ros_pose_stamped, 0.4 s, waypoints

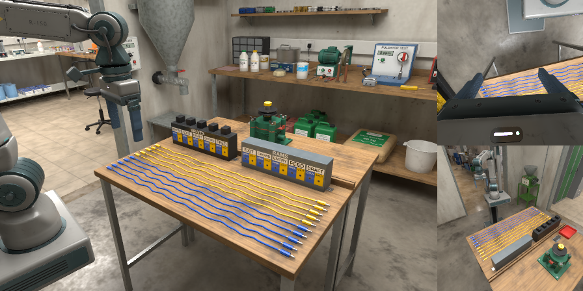R 293 -203 412, 0 0 -100, 0 100 0, 110. Base. Camera 23 -863 664, 59 70 -41, 75 -66 -4
pose: {position: {x: 0.2927, y: -0.2029, z: 0.4118}, orientation: {x: 0.000, y: 1.000, z: 0.000, w: 0.000}}
gripper: {position: 0.1100}
base: {forward: 0.0000, left: 0.0000, turn_left: 0.000}

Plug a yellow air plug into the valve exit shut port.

pose: {position: {x: 0.2927, y: -0.2030, z: 0.4118}, orientation: {x: 0.000, y: 1.000, z: 0.000, w: 0.000}}
base: {forward: 0.1114, left: 0.0008, turn_left: 0.019}
